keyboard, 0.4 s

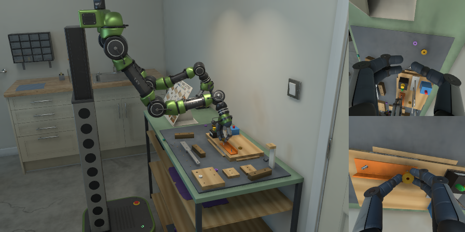R 257 702 1556, -2 100 4, -50 -4 86, 16, tips 0 -17 145, 12 15 146, -12 17 146. L 181 599 1913, -15 99 -4, 95 15 27, 15, tips 0 16 130, 12 -15 131, -12 -16 130. Base. Camera 778, -1 34 94, 100 3 0

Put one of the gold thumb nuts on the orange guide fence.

R> a1 f8 x15
